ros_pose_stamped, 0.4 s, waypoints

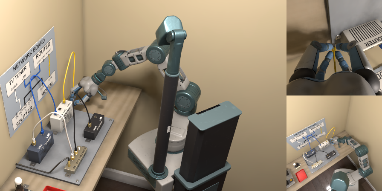R 541 279 65, 26 64 -72, 11 73 68, 15, tips 0 -20 158, 20 0 158, 0 14 156, -16 0 157. Base. Camera -909 912 1312, 64 -47 -61, -55 -83 7
pose: {position: {x: 0.5407, y: 0.2786, z: 0.0646}, orientation: {x: 0.098, y: 0.923, z: 0.357, w: 0.102}}
gripper: {position: 0.0152}
thumb: {thumb_x: 0.0000, thumb_y: -0.0200, thumb_z: 0.1577}
index: {index_x: 0.0203, index_y: 0.0000, index_z: 0.1575}
middle: {middle_x: 0.0000, middle_y: 0.0142, middle_z: 0.1560}
ring: {ring_x: -0.0164, ring_y: 0.0000, ring_z: 0.1569}
base: {forward: 0.0000, left: 0.0000, turn_left: 0.000}

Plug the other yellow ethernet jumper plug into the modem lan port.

pose: {position: {x: 0.4427, y: 0.2498, z: 0.1268}, orientation: {x: 0.111, y: 0.939, z: 0.258, w: 0.197}}
gripper: {position: 0.0005}
thumb: {thumb_x: 0.0000, thumb_y: -0.0199, thumb_z: 0.1577}
index: {index_x: 0.0202, index_y: 0.0000, index_z: 0.1576}
middle: {middle_x: 0.0000, middle_y: 0.0029, middle_z: 0.1501}
ring: {ring_x: -0.0028, ring_y: 0.0000, ring_z: 0.1495}
